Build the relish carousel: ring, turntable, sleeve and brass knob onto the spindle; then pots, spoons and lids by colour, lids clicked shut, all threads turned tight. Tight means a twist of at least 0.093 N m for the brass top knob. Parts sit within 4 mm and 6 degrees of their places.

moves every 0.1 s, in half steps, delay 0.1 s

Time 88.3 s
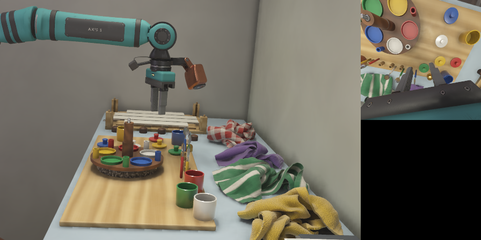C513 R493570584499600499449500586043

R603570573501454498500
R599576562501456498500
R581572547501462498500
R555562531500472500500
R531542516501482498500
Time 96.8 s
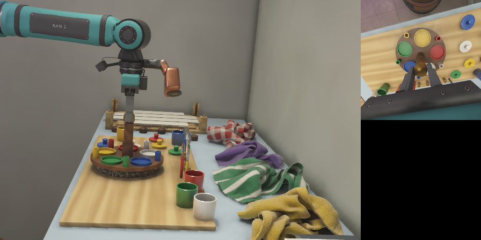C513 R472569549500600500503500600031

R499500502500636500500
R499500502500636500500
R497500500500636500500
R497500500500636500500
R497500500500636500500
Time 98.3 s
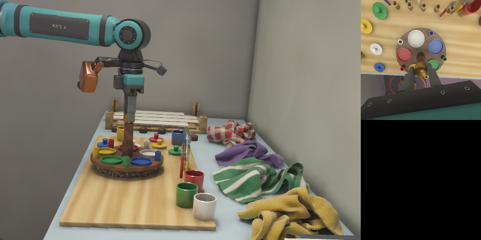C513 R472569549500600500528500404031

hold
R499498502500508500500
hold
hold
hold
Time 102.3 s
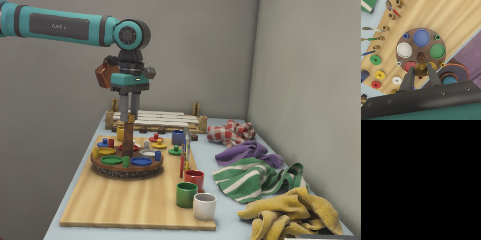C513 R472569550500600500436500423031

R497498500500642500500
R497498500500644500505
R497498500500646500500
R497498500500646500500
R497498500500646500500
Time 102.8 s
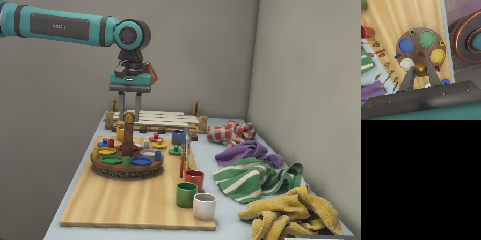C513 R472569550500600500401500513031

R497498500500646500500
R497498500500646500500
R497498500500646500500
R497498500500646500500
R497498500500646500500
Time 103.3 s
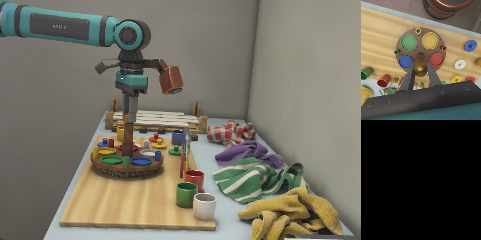C513 R472569549500600500461500592031

R497498500500646500500
R497498500500646500500
R497498500500646500500
R497498500500646500500
R497498500500646500500
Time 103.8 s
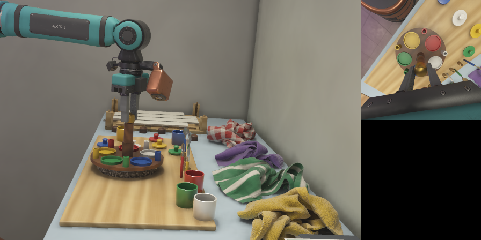C513 R472569549500600500560500580031

R497498503500646500500
R497498503500646500500
R499498502500646500500
R499498502500646500500
R499498502500646500500
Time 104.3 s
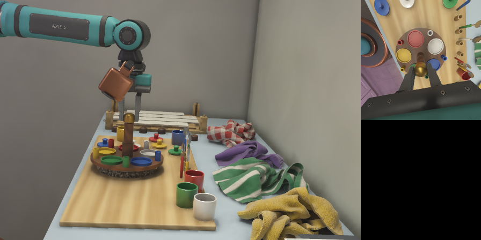C513 R472569549500600500599500489031

R499498502500646500500
R499498502500646500500
R499498502500642500500
R499498502500618500500
R499498502501586498500
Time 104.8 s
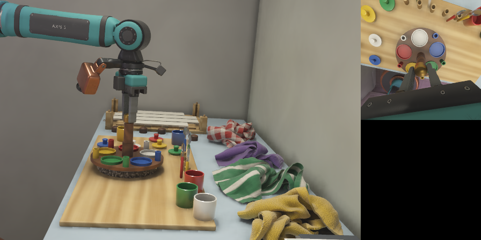C513 R472569549500600500542500409031

R499498502501548498500
hold
hold
R499498502500502500500
hold
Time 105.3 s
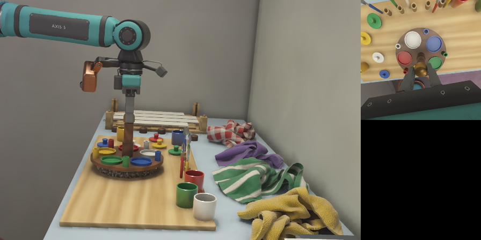C513 R472569549500600500514500401031

hold
hold
R499498502500494500510
R499498502500482500509
R499498502500444500500
R497498500500402500500
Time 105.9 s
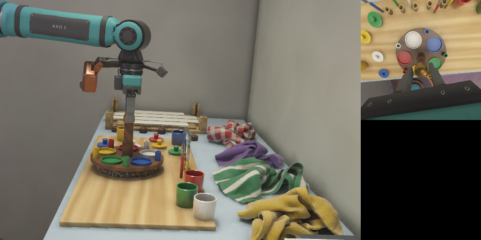C513 R472569550500600500520500402040

R497498500500372500500
R497498500500358500500
R499498502500354500500
R499496502500354500500
R499496502500354500500
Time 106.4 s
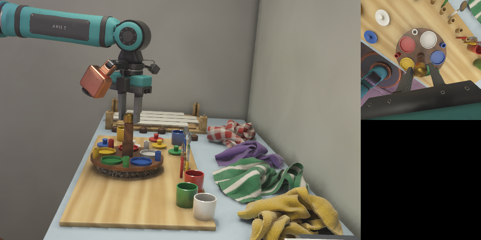C513 R472569549499600500589501455040

R497496500498354499500
R497498500500354497500
R496498502500354497500
R497498500500354500500
R499498502500354500500
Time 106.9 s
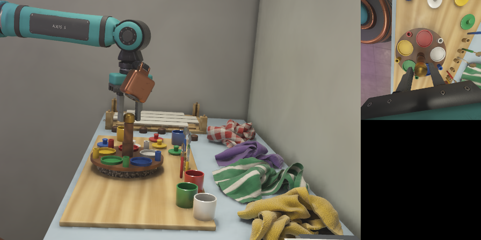C513 R472569549500600500584500554040

R499498502500354500500
R499498502500354500500
R497496500500354500500
R497498500501354498500
R497498500501354498500
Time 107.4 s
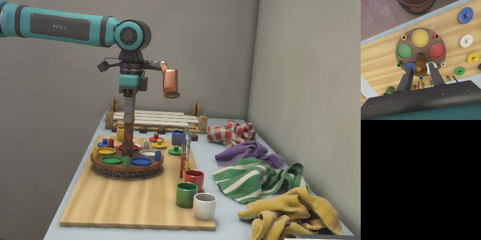C513 R472569550499600500485500599040

R497498500501354498500
R499498502500354500500
R499498502500354500500
R499498502500354500500
R497496500500354500500
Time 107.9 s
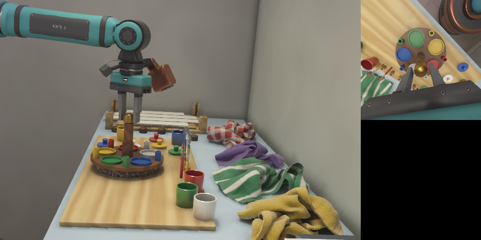C513 R472569550500600500411500546040

R497496500500354500500
R497498500500354500500
R499498502500354500500
R499498502500358500497
R499498502499382502496
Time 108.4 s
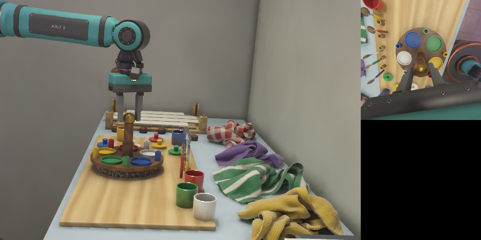C513 R472569550501600500415501447039

R497498500499416502497
R497498500499458502500
R499496502500496500497
R499496502500550500500
R499498502500596500497
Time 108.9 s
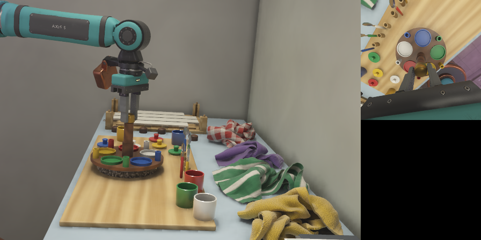C513 R472569550500600500445500416032

R499498502500628500500
R499498502500642500500
R497498500500646500500
R497498500500646500500
R497498500500646500500
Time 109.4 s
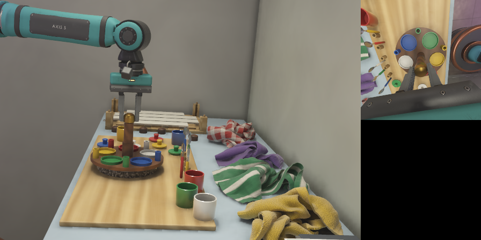C513 R472569550500600500400500502031

R497498500500646500500
R497498500500646500500
R497498500500646500500
R497498500500646500500
R497498500500646500500
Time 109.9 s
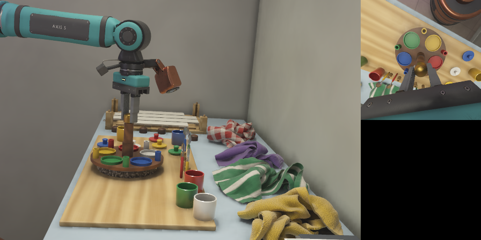C513 R472569550500600500442500582031

R497498500500646500500
R497498500500646500500
R497498500499646502500
R497498500499646502500
R497498500499646502500
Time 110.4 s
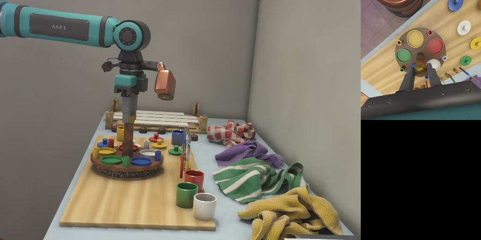C513 R472569549500600500542500591031

R497498500500646500500
R497498500500646500500
R499498502500646500500
R499498502499646502500
R499498502499646502500
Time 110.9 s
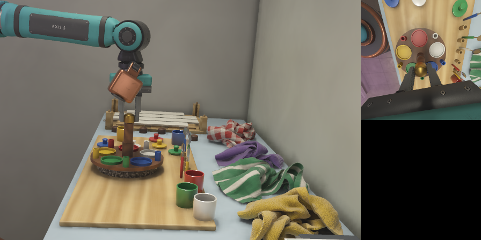C513 R472570549500600500600500500031

R499498502500646500500
R499498502500648500500
R499498502500648500500
R499498502502642501500
R499498502500616500500
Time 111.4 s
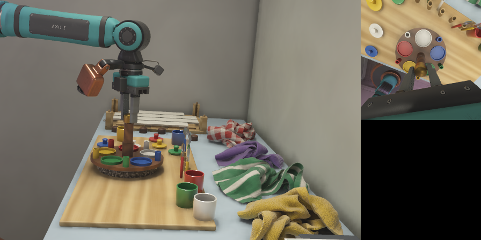C513 R472570549500600500550500413031

R499496502500584500500
R499496502500548500500
hold
hold
hold
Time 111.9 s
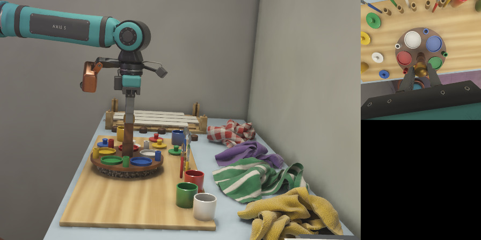C513 R472570549500600500514500401031

hold
R499496502501494498509
R499496502501480498500
R499496502501442498500
R497498500500402500500
R497498500500372500500
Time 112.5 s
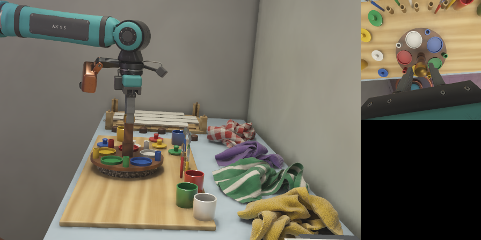C513 R472569550500600500531500405040

R497498500500358500500
R499498502500354500500
R499498502498354499500
R499498502498354499500
R497498500498354499500
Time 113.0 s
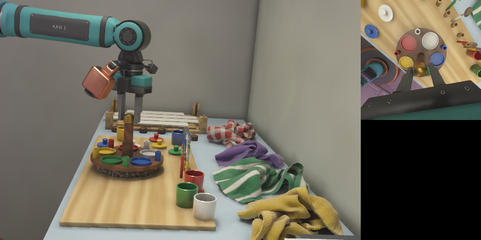C513 R472570549500600501594501465040

R497498500500354500500
R497498500500354500500
R499498502500354500500
R499498502500354500500
R499496502501354498500
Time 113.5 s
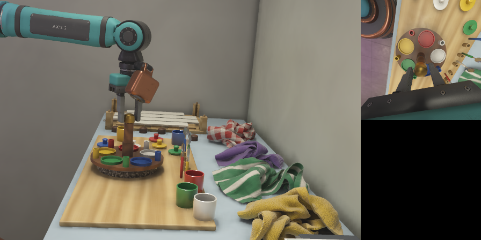C513 R472570549499600500578501563040

R497496500501354498500
R497496500501354498500
R497498500498354499500
R499498502500354500500
R499498502500354500500
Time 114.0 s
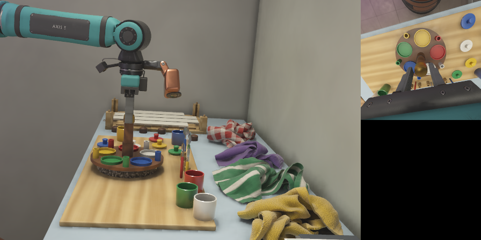C513 R472569549500600500485500599040

R497498500500354500500
R497498500501354498500
R497498500500352500500
R499498502500352500500
R499498502500354500500
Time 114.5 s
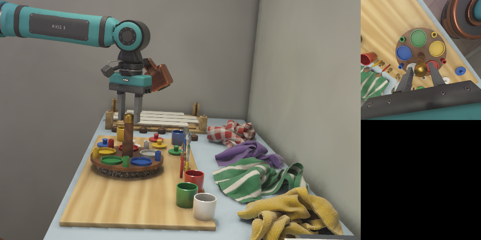C513 R472570549500600500407500537040

R499498502502354501500
R497496500500354500500
R497498500499358502497
R497498500500384500500
R499498502499416502497
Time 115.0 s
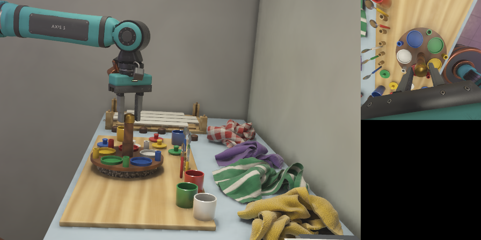C513 R472570549500600500427500431037

R499498502500458500500
R499496502500494500497
R499498502500542500500
R497498500500580500497
R497498500500606500500
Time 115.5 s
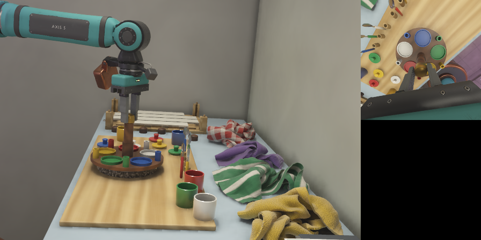C513 R472570549500600500442500418032

R497498500500616500500
R497498500500618500496
R499498502500618500508
R499498502500618500500
R499498502500620500500
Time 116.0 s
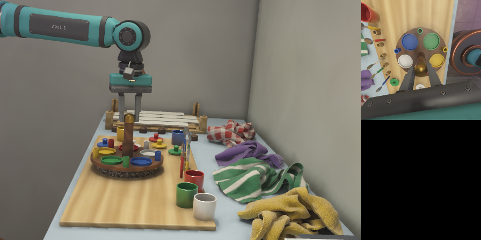C513 R472570549500600500401500483031

R499498502500620500500
R499498502500616500500
R499496502500594500500
R497498500500570500508
R499498502498540499500
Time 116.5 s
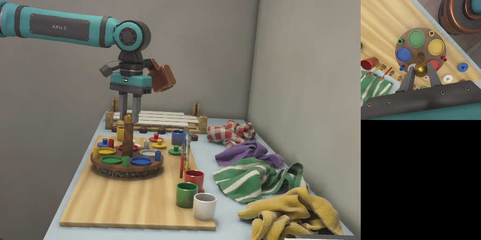C513 R472570549500600500420500560032

hold
hold
R497498500500502500500
hold
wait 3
R499498502500540500500
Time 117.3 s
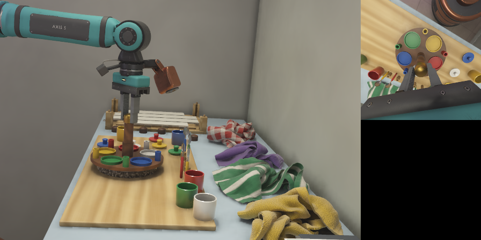C513 R472570549500600500432500573032

R499498502500578500500
R499498502500610500500
R499498502498620499500
R497498500498622499500
R497498500498622499500
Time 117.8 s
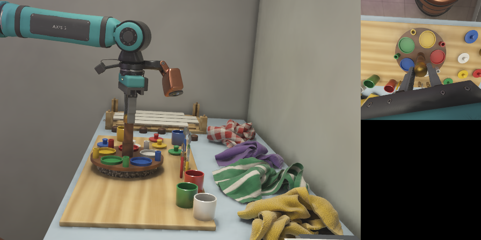C513 R472570549499600500476500597032

R497498500500624500500
R499498502500624500500
R499498502500624500500
R497498500500620500500
R497498500500598500500
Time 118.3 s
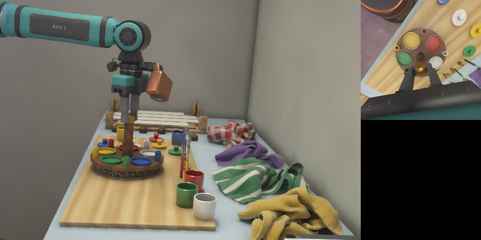C513 R472570549500600500559500581032

R497498500500572500500
R497498500499540502500
hold
hold
R497498500500502500500
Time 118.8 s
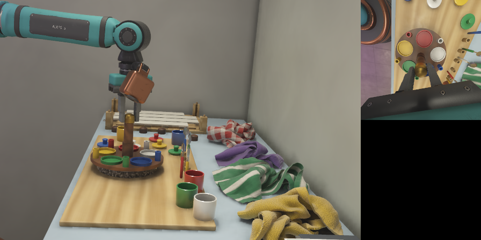C513 R472570550500600500590500544032

hold
hold
R497498500500504500490
R497498500498508499500
R497500500498514499500
R497500500500518500500
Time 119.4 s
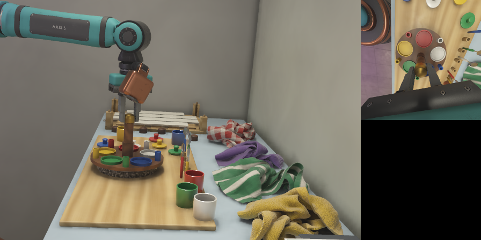C513 R472570550500600500590500543031

R498500499500516500500
R498500499
hold
hold
hold
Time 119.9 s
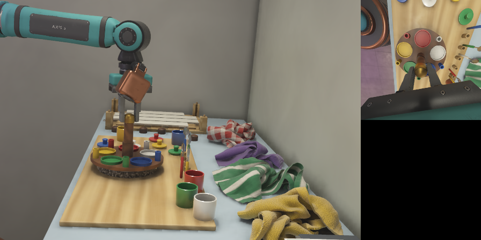C513 R472570550500600500593500536031

R498500499500504500512
hold
hold
hold
R497490503
R497476503
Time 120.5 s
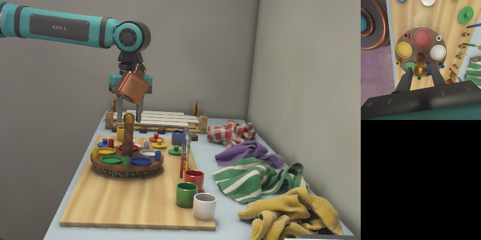C513 R472570549500600500594500535043

R504458511500504500500
R512442526500506500500
R527444554500510500500
R544460584500512500500
R556482607500516500500
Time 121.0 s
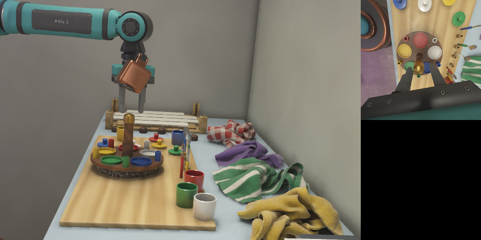C513 R474562553500600500595500532043

R564502619500516500500
R566516623500516500500
R565526625501516498500
R563532624501516498519
R563538621501516498500
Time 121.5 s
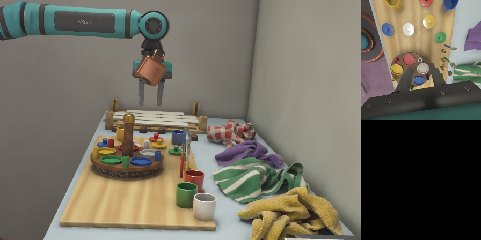C513 R486563576499600499598501521043

R563544618501516498500
R563550618502516501500
R561554614503516500500
R560560613501516498500
R556568604501516498500
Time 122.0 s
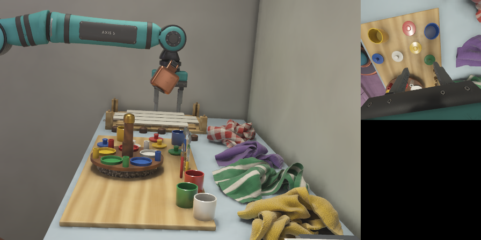C513 R499572601499600500600501510062

R549576594500516500500
R539574572500514500500
R524562546
R510540522501506498500
hold
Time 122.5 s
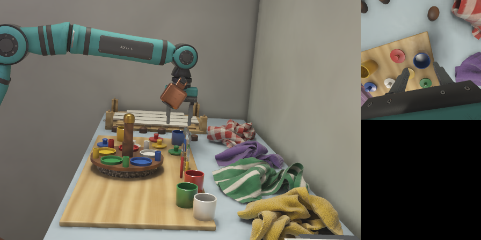C513 R509587619500600499600500499062

R499506502
hold
hold
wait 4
R498496496
hold
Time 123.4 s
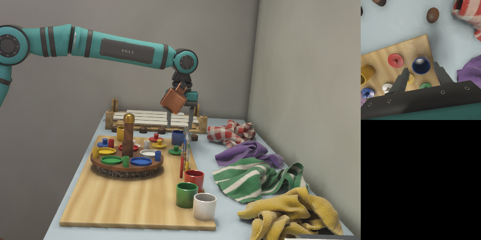C513 R509590620500600500600500498062

hold
hold
hold
R497506497
R498516499
R498526499
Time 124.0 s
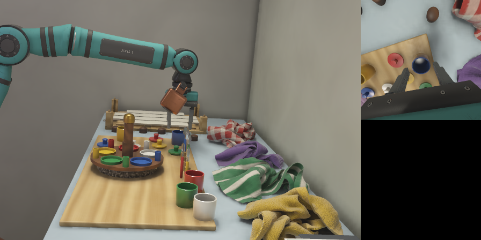C513 R509590620500600500600500498062

R498532499
R498528499
R498520499
R498510499
hold
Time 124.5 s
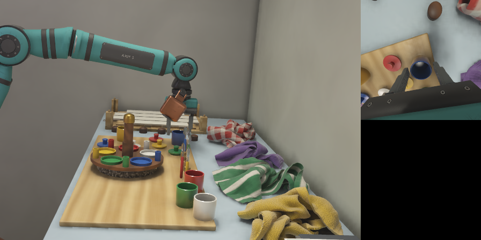C513 R509596620500600500600500498062

hold
R498498499500500500460
R498498499500500500460
R498496499500500500460
R498496499500500500490
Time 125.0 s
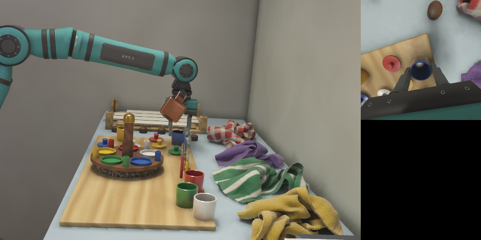C513 R510597620500600500600500498050

R498494499500500500490
R498484499500500500490
R497468497
R498438490
R495412478
R496396452
